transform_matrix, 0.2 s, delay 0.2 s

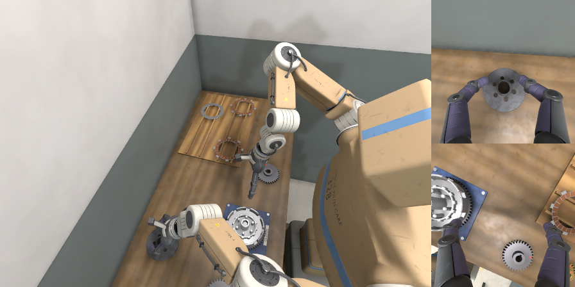R 358 -154 106, 30 10 -95, 31 -95 0, 126, tips 0 -82 142, 0 82 142. L 640 104 86, 64 1 -77, 2 -100 0, 54, tips 0 36 146, 0 -35 147. Base. Camera 360 302 896, 14 -60 -79, -99 -16 -5
right matrix: 0.902 0.305 0.304 0.358 0.288 -0.952 0.102 -0.154 0.321 -0.005 -0.947 0.106; gripper: 0.126; thumb: 0.000 -0.082 0.142; index: 0.000 0.082 0.142
left matrix: 0.765 0.021 0.643 0.640 0.016 -1.000 0.013 0.104 0.644 0.000 -0.765 0.086; gripper: 0.054; thumb: 0.000 0.036 0.146; index: 0.000 -0.035 0.147
base: 0.000 0.000 0.000

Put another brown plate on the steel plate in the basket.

right matrix: 0.944 0.030 0.328 0.367 0.028 -1.000 0.012 -0.256 0.328 -0.002 -0.945 0.099; thumb: 0.000 -0.083 0.141; index: 0.000 0.081 0.143
left matrix: 0.765 0.021 0.643 0.640 0.016 -1.000 0.014 0.104 0.644 0.000 -0.765 0.086; thumb: 0.000 0.035 0.146; index: 0.000 -0.036 0.147
